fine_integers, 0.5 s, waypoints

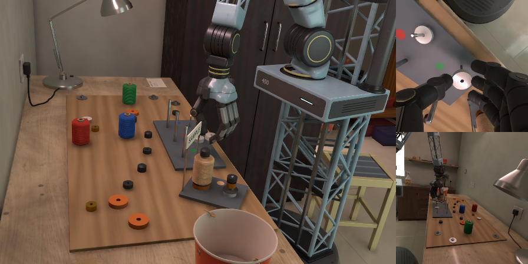R 477 71 106, 0 2 -100, -42 91 2, 31, tips 0 -28 175, 30 23 177, 0 26 178, -30 23 177. Camera 1171 1009 623, -52 -75 -41, -85 52 11
47667,7063,10558,-6791,30653,281,3081,0,-2773,17512,3034,2288,17691,0,2638,17826,-3034,2287,17691

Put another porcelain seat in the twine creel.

47705,7027,9465,-6787,30647,277,1587,0,-2396,17406,3034,2325,17677,0,2038,17626,-3034,2324,17677
